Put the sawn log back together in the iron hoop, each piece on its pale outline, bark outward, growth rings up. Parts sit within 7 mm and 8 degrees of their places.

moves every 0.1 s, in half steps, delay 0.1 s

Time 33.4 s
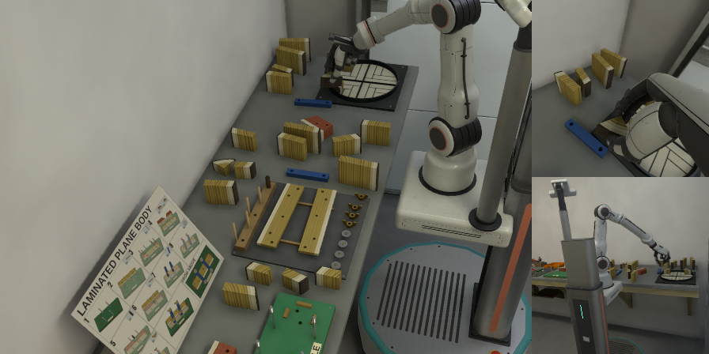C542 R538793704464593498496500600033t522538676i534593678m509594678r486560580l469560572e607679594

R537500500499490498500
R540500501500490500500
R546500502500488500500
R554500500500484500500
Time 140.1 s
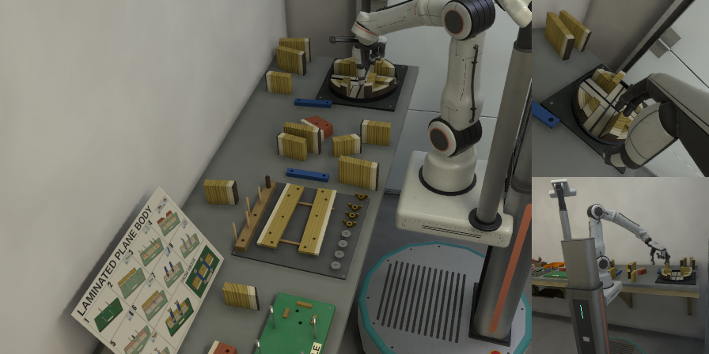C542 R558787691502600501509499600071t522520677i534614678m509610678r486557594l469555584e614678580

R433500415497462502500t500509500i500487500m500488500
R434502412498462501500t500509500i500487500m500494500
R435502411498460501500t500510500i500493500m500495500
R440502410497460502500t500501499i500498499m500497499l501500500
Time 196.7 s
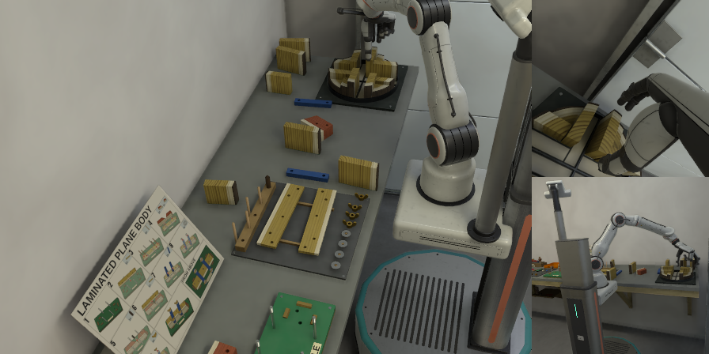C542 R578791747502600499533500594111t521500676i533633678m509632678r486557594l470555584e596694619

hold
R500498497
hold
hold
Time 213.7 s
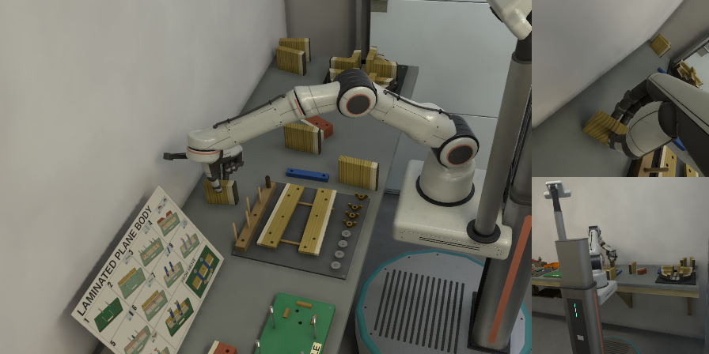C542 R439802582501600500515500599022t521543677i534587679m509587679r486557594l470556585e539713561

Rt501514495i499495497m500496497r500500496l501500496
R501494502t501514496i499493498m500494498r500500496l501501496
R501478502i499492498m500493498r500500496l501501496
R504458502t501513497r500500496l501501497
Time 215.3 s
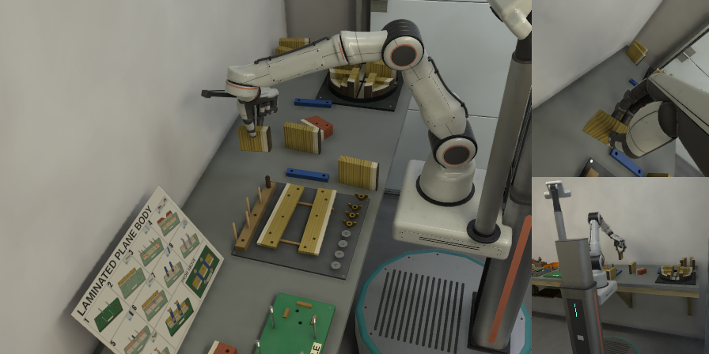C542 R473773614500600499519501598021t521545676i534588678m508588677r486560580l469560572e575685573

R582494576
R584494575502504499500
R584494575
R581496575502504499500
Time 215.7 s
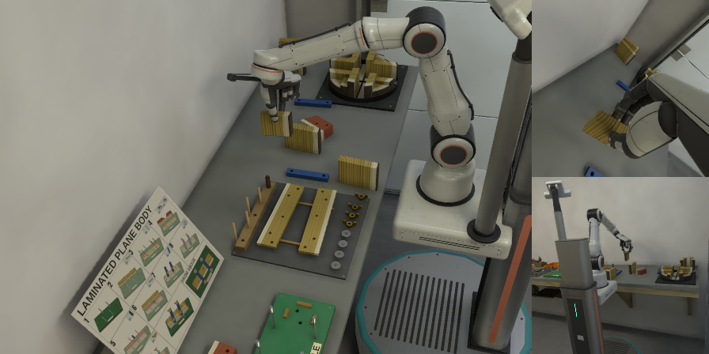C542 R488773628500600499521501598021t521545676i534588678m508588677r486560580l469560572e585682575

R582496576
R583494573502504499500
R583494573
R581494575503504498500
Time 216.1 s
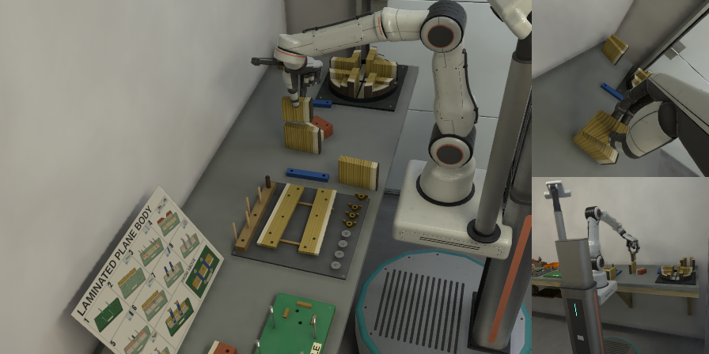C542 R508772647500600499523501597021t521545676i534588678m508588677r486560580l469560572e598679575

R581496575
R582496576502504499500
R582494576
R582494576502504499500
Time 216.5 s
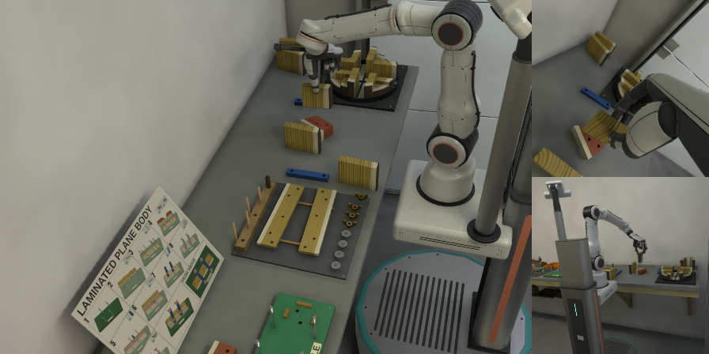C542 R525772663500600498525502597021t521545676i534588678m508588677r486560580l469560572e604678574

R582494576
R581494575503504498500
R581494575
R581496575504504499500
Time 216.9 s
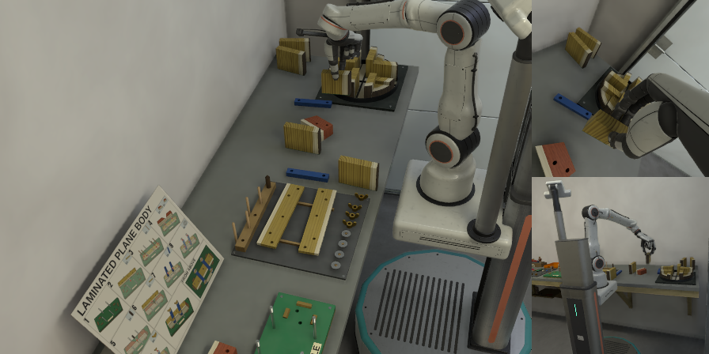C542 R542771680500600498527502596021t521545676i534588678m508588677r486560580l469560572e606678574

R582496576
R581496577502504499500
R581496577
R582498576503504498500
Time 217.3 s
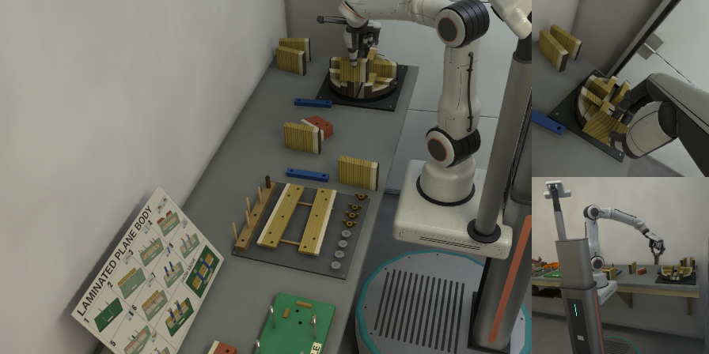C542 R558770694500600498529502596021t521545676i534588678m508588677r486560580l469560572e605679577

R581500575
R580506576502504499500
R573516570
R562526559504502499500
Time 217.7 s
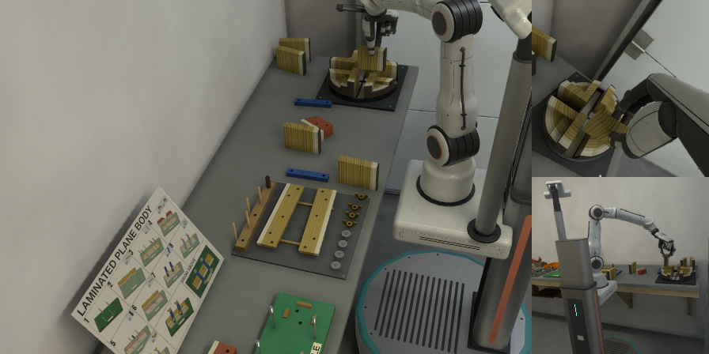C542 R577772713500600498531502595021t521545676i534588678m508588677r486560580l469560572e604680588

R541528539504502499500
R521528519
R505516506
R500504500
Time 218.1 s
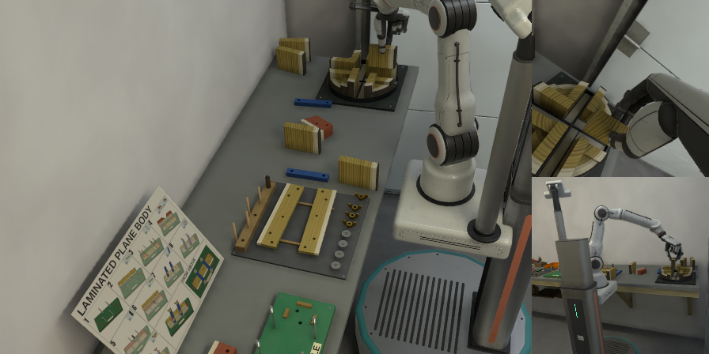C542 R585778720500600498532502595021t521545676i534588678m508588677r486560580l469560572e604681592

hold
hold
hold
R499498498
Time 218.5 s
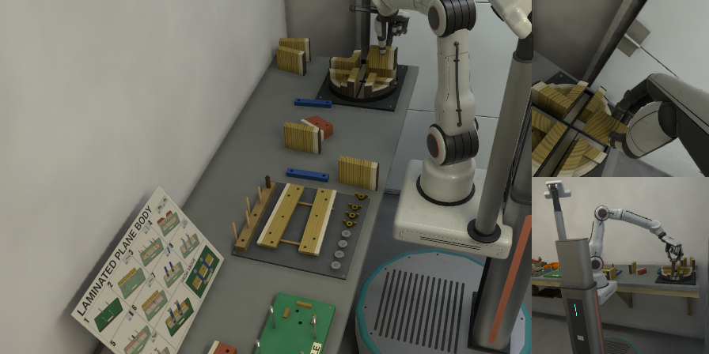C542 R585778720500600499532501595021t521545676i534588678m508588677r486560580l469560572e604681592

R498498497
hold
R498498497
hold
R499498498
hold
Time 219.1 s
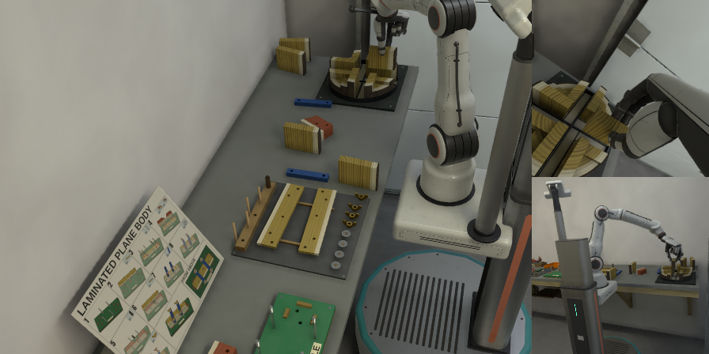C542 R584778720500600499532501595021t521545676i534588678m508588677r486560580l469560572e604681592

R500506497
R499518496
R499532496501500502500
R499540496
R500550493
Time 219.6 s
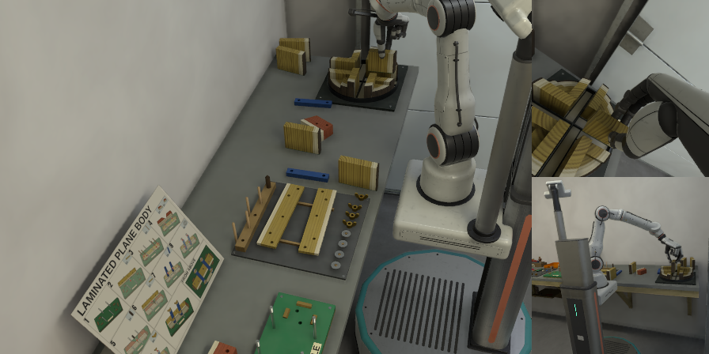C542 R584784720500600500532501595021t521545676i534588678m508588677r486560580l469560572e603682594

R497556492
R500550493
R504538492
R508528494m500494498r499501499
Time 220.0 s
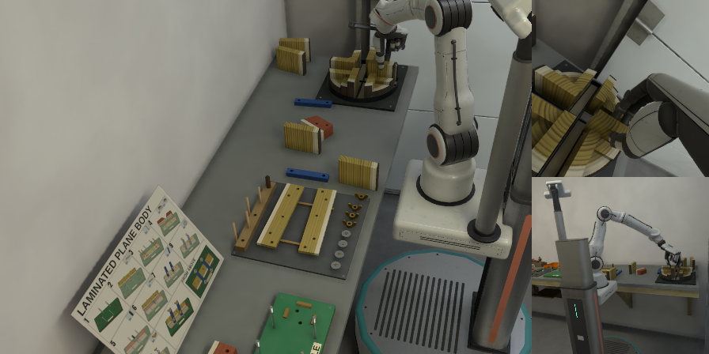C542 R584794719500600499532501595021t521545676i534588678m508588677r486560580l469560572e602683597

R508518497
R506510498
hold
hold
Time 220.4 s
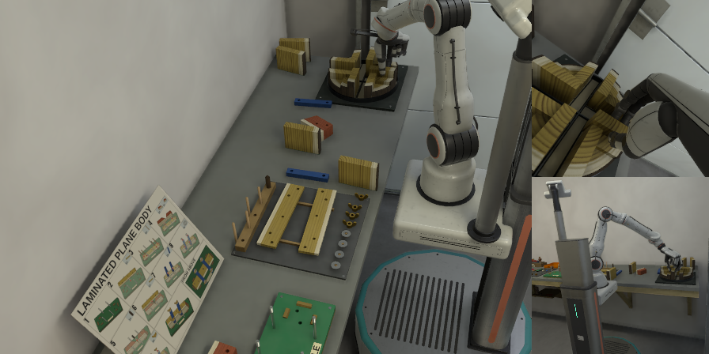C542 R585799718499600500532500595021t521545676i534588678m509588677r485561579l469560572e602683598

R500500497t500511497i499494498m500496498
Rt500504499i500498499m500498499
Rt500499500i500501500m500501500
Rt500499500i500501500m500501500
Rt500498500i500502500m500502500
Rt500498500i500502500m500502500
Rt500495500i500506500m500505500r500499502l500499502
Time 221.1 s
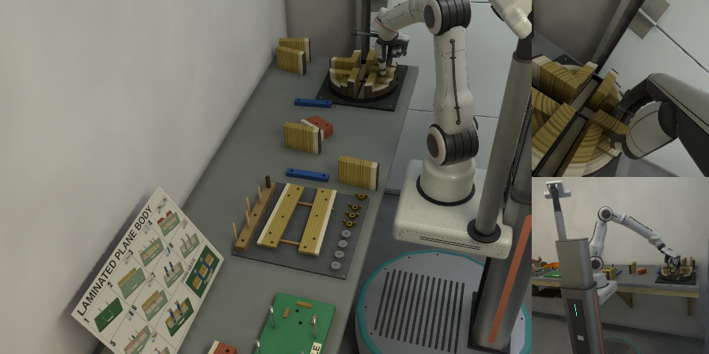C542 R585799718499600500532500595025t521543676i534589678m509590677r485561579l469560572e602683598

Ri500505500
Rr500497509l501497507
Rr500498506l502496506
Rl501498507
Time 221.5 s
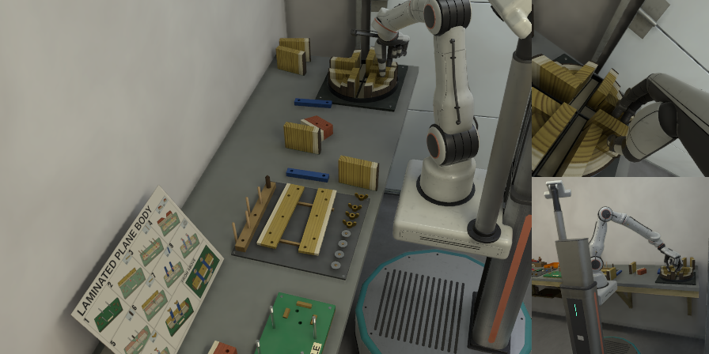C542 R585799718499600500532501595035t521539676i534595678m509595678r486558585l469557577e602683598

R502496499r500500503l500501504
Rl500501504
Rr500500503
R499494498r500500503
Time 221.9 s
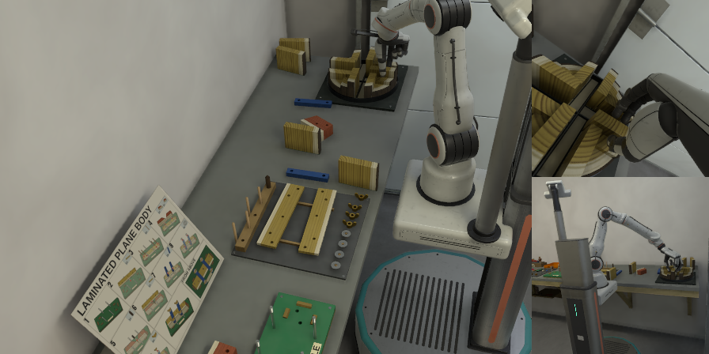C542 R586799718499600500532500595035t521538676i534595678m509595678r486558590l469556583e602683598

R499482498r500500503l501499501
R495470494r500500503l501499501
R477462475500502500500
R454460454
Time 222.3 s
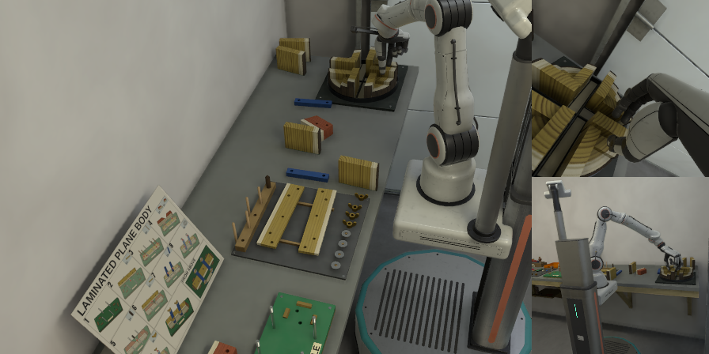C542 R585795717499600500533500595035t521538676i534595678m509595678r486557593l470555585e603682594

R435466438
R427478430499502498500
R424488426
R424490426
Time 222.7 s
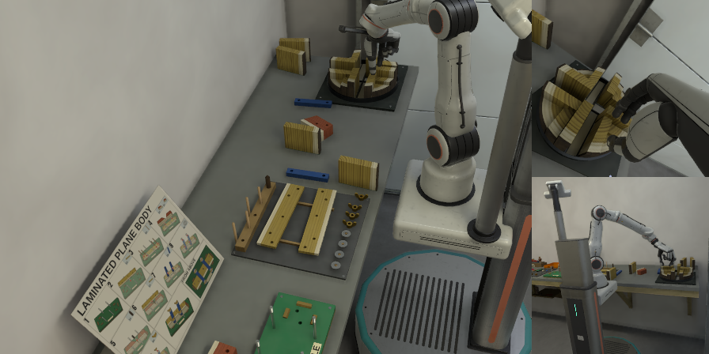C542 R571788704500600501534499594035t521538676i534595678m509595678r486557594l470555585e603680584

R423492425498500501500
R422494423498502501500
R423496425
R423496425496502501500
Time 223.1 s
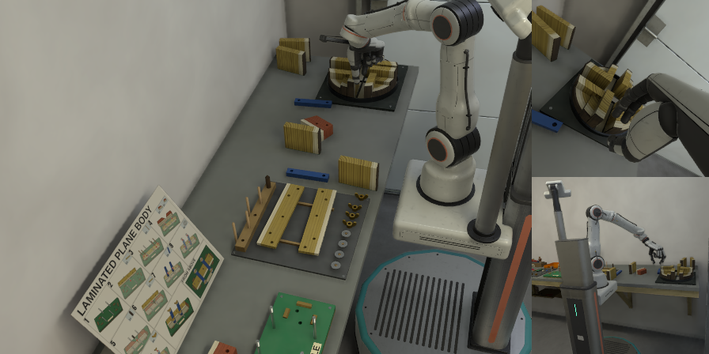C542 R557787690500600502536498593035t521538676i534595678m509595678r486557594l470555585e603679579

R422496426
R422496426
R423496425497500500500
R423496425497502500500
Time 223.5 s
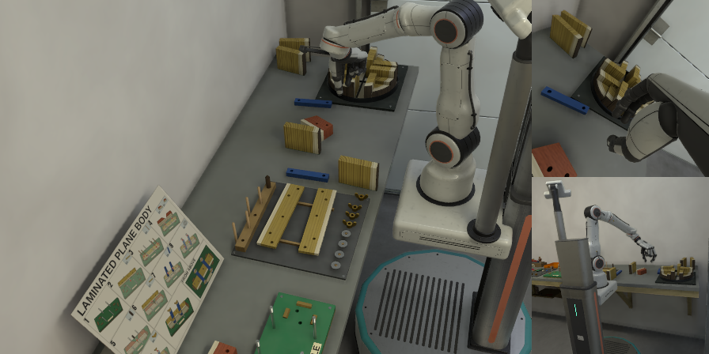C542 R541786674501600501537499593035t521538676i534595678m509595678r486557594l470555585e602679577

R423496428
R423498428496502501500
R423498425
R423500425
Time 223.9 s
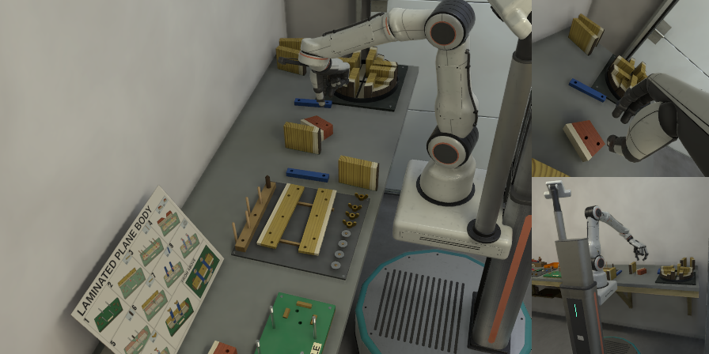C542 R522785655501600501539499592035t521538676i534595678m509595678r486557594l470555585e596680577

R431502432497500502500
R439506440497502502500
R455512458
R474514474
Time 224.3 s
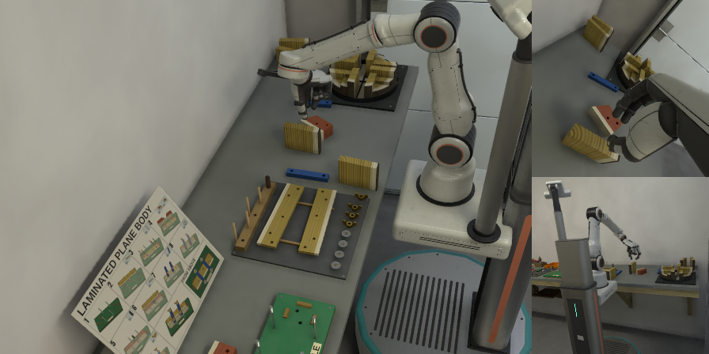C542 R508785641501600501540499592035t521538676i534595678m509595678r486557594l470555585e588681577

R489508488
R498502497
hold
R503500500500500500500
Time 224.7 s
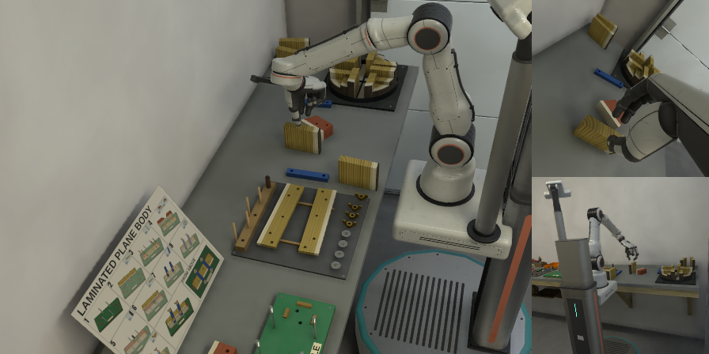C542 R506787639501600500540500592035t521538676i534595678m509595678r486557594l470555585e587681577

hold
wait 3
R503498500
R504498502
hold
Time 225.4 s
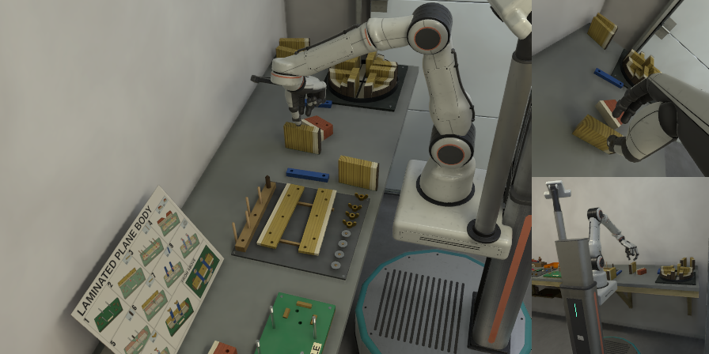C542 R506787639501600500540500592035t521538676i534595678m509595678r486557594l470555585e587681577

hold
hold
R502510499
R502522499
R503534500500498500500
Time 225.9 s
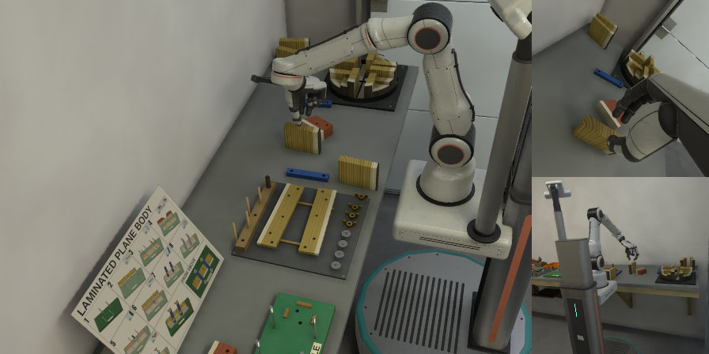C542 R506789639501600500540500592035t521538676i534595678m509595678r486557594l470555585e586682578

R503538500
R503534500
R502524499
R502512499
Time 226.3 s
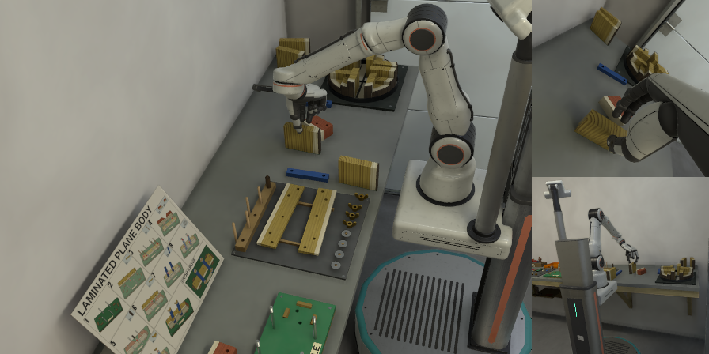C542 R506796639501600500539500592035t521538676i534595678m509595678r486557594l470555585e584683579

hold
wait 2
Rt500505500i500495500m500495500
Rt500510500i500489500m500490500
Rt500511500i500489500m500489500
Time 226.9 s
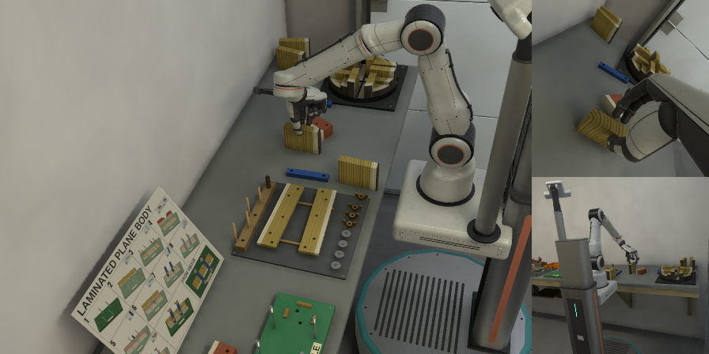C542 R506797639501600500539500592033t521539676i534594678m509594678r486557594l470555585e583683579

Rt500501500i500501500m500501500
Rt501508497i499500498m500500498r500500497l501501497
Rt502515494i498496497m499496496r500500496l501501496
R501490502t502516495i498493498m499493497r500500496
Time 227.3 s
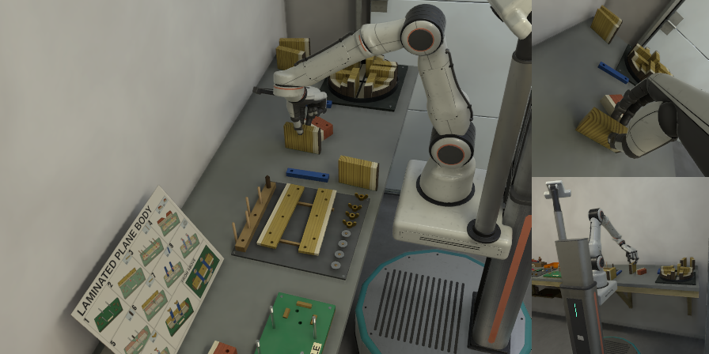C542 R506798639501600500539500592022t521545676i534589677m509589677r486557592l470556583e583683579

R501476502t502515496i499491498m500491497r500500496l501501496
R503454500t501515496r500500496
R503432500i499490497r500501496l500501497
R502414499t501516495r500501496l500501497
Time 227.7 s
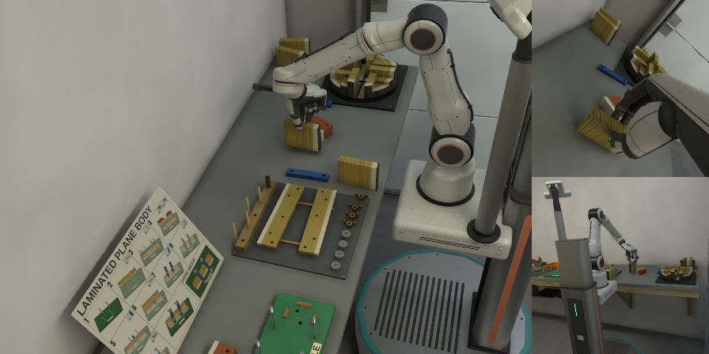C542 R506793639501600500539500592021t522546676i534588678m509588677r486557587l470557579e585682578

R502404499
R503404500r500501496l500501497
R503412500
R503430500r499501497l500501497
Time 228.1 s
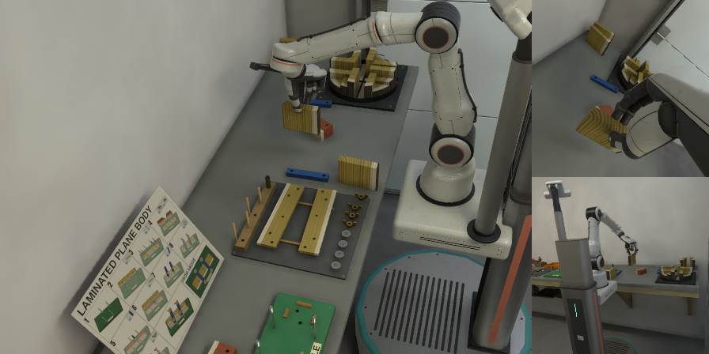C542 R506774639500600500539500592021t521546676i533588677m509588677r486558583l469558575e592680576

R500450500
R500472500i499492498r499502498
hold
R503496500
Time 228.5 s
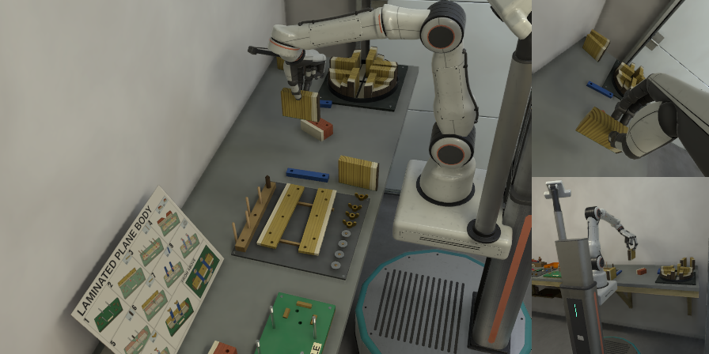C542 R506762639501600500539500592021t521546676i534588678m509588677r485560580l469559572e594680575

hold
hold
B500497500
B500490500
B500480500
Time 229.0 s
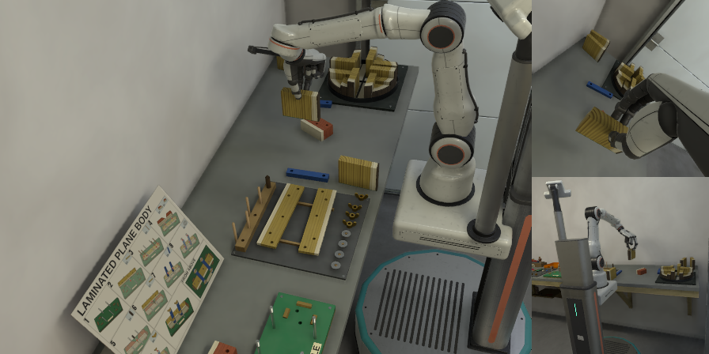C542 R506762640501600500539499592021t521546676i534588678m509588677r485560579l469559572e595680577

B500469499
B499458499
R502498503 B499450499
B499443500
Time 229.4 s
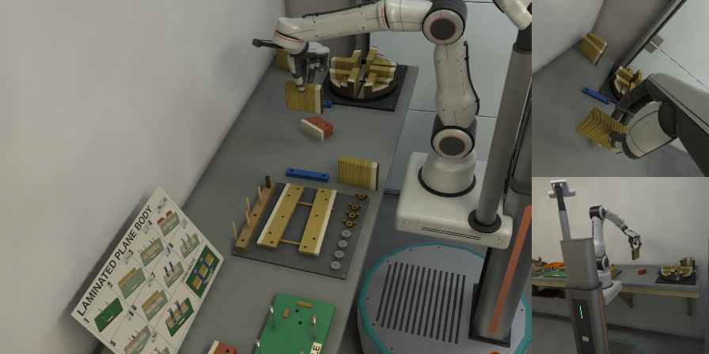C542 R511762654501600500539499592021t521546676i534588678m509588677r485560579l469559572e601680593

B499439499
B499435499
B499433499
B499433499
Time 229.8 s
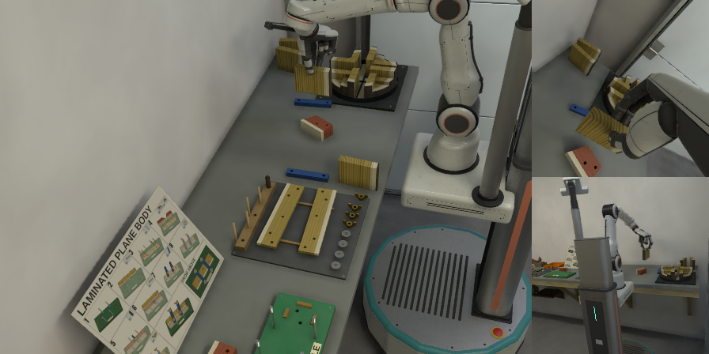C542 R521762680501600500539499592021t521546676i534588678m509588677r485560579l469559572e610680619

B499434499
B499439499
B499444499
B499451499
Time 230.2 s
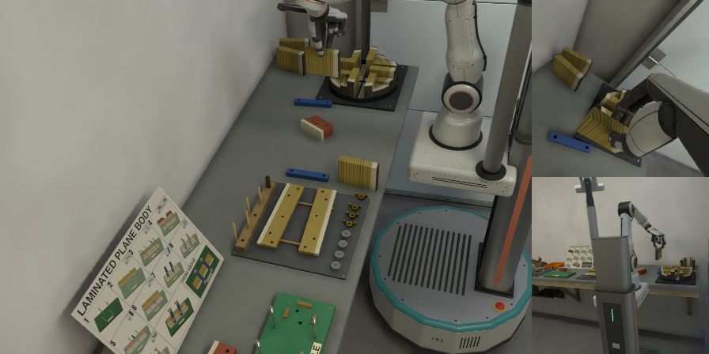C542 R531762707501600500540500592021t521546676i534588678m509588677r485560579l469559572e619680644

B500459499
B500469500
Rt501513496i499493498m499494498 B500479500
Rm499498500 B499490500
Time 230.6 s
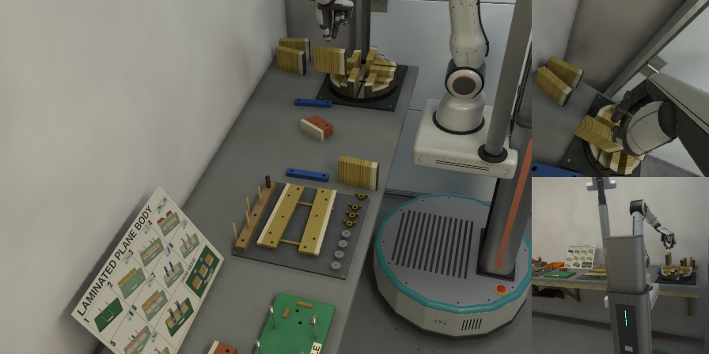C542 R536762722501600500540500592000t523561671i533581676m509581674r485560579l469559572e624680658

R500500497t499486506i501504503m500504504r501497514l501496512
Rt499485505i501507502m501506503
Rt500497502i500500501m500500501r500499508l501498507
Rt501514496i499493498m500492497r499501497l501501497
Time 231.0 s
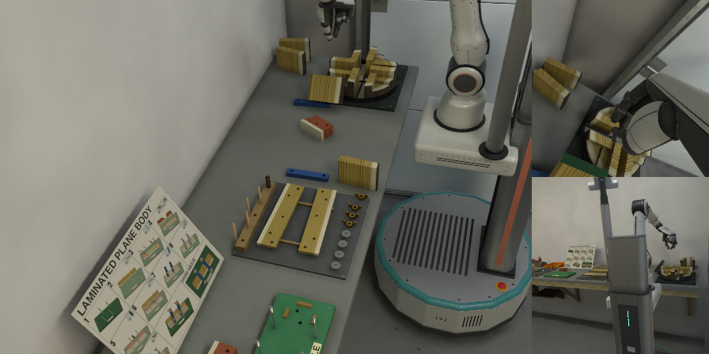C542 R537762723501600500540500592013t522550676i533585677m509584677r486557592l470555583e625680658

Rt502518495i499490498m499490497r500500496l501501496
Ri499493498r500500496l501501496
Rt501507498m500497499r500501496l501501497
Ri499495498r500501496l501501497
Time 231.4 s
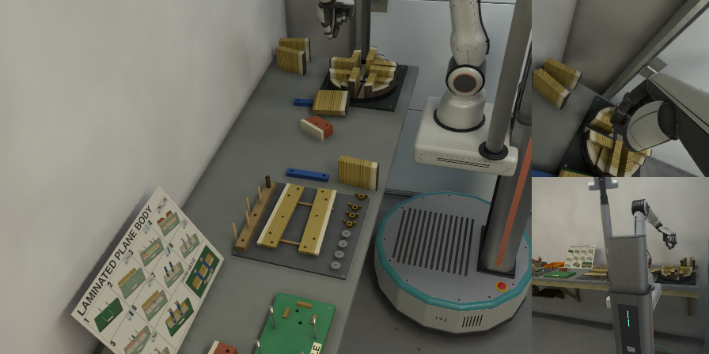C542 R537762723501600500540500592000t523563672i533578676m508576675r486558587l470557578e625680658

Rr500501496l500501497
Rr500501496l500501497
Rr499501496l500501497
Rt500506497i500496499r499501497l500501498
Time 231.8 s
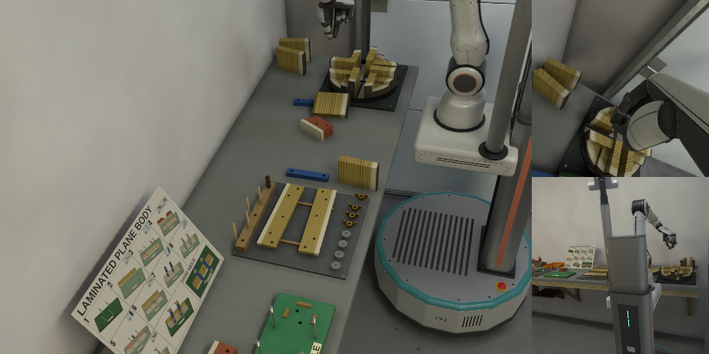C542 R537762723501600500540500592000t523563673i533577676m509576675r486559582l470558574e625680658

Rr499502498l500501498
Rl500501499
Rr500501499
hold
Rl500499500
hold
Rt500503499i499501500m500497499r500501500
Rt500490503i501516505m499491492r500500501
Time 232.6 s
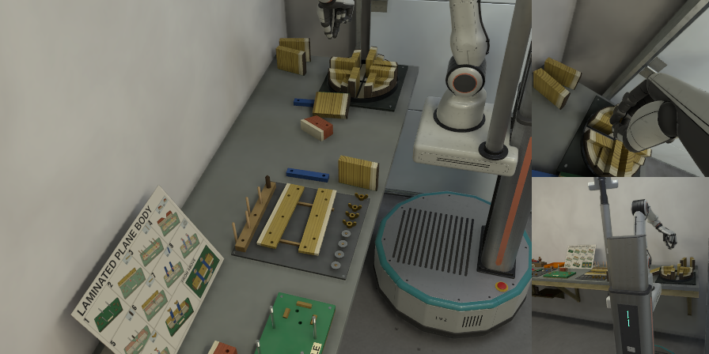C542 R537762723501600500540500592000t523563672i533578677m509575675r486561579l468559572e625680658

Rt497456508i497543506m498483467r501499502l500499502
Rt496443507i491560500m499485447r500499506l500500504
Rt500444501i493545497m501497446r500497510l501498509
Rt501460494i492527494m502502470r500498506l502496507
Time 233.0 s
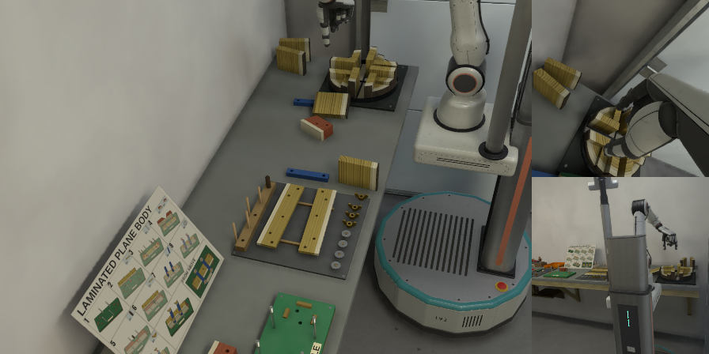C542 R537762723501600500540500592059t519514681i528631681m507558628r486560584l468558575e625680658

Ri495511496r500500503l501498507
Rt500490497i496505498m501502496r500500503l501499504
hold
Rm500501498r499500503l501500501
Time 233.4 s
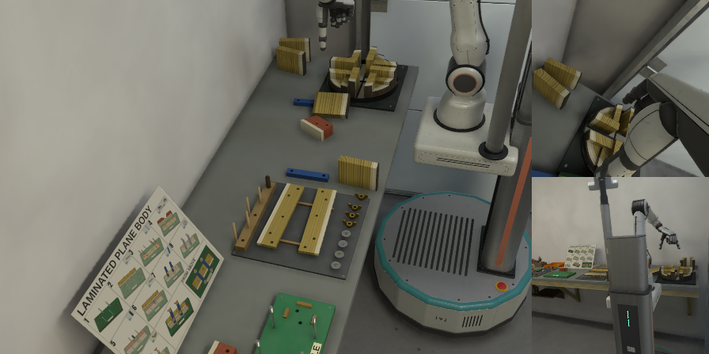C542 R537762723501600500540500592098t521485675i521647677m509562606r486558591l470555584e625680658

Rr500499502
Rr500499502 B500505500
B500517500
B501532500
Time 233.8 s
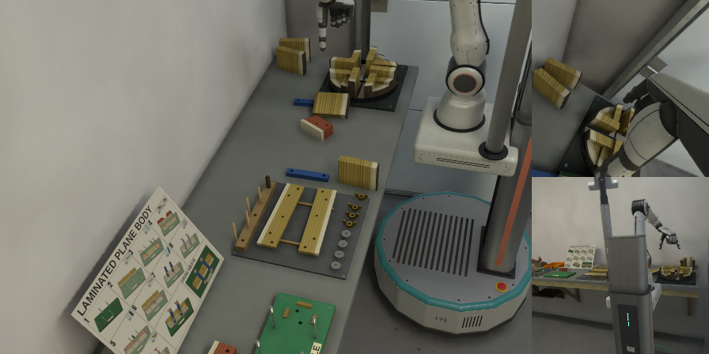C542 R536762721501600499540500592098t521485675i521648676m509562606r486557594l470555585e624680655

B501545500
B501554501
B501556501
B502551500
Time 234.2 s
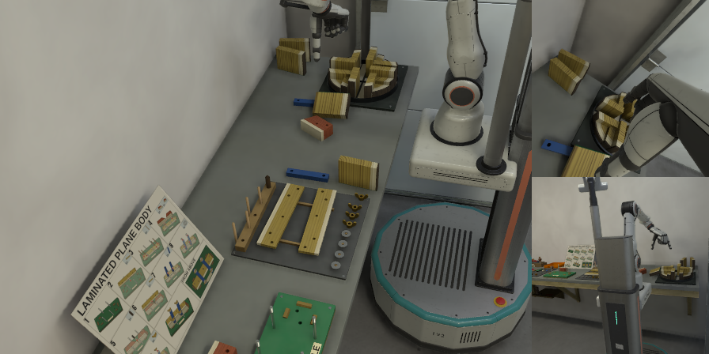C542 R529762703501600500540500592099t521485675i521648676m509562606r486557594l470555585e618680641

B501541500
B501528500
B500513500
hold
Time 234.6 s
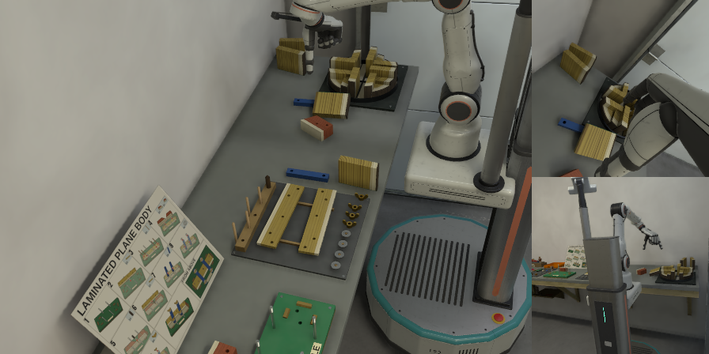C542 R523762687501600501540499592099t521485675i521648676m509562606r486557594l470555585e611680624

hold
hold
hold
hold
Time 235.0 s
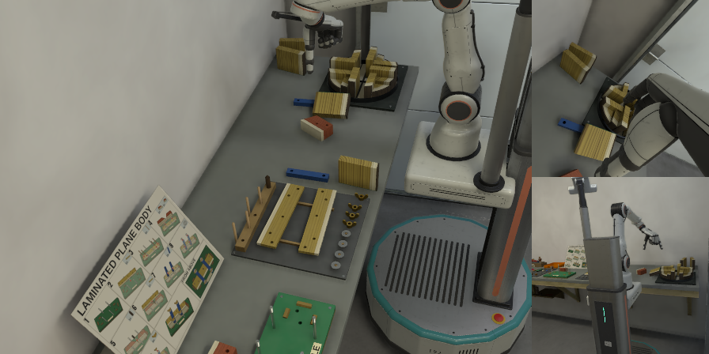C542 R524762688501600500540500592099t521485675i521648676m509562606r486557594l470555585e611680623

hold
hold
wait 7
R503502500499506498500t500511502i500495502
R503504500496514498500i500490502
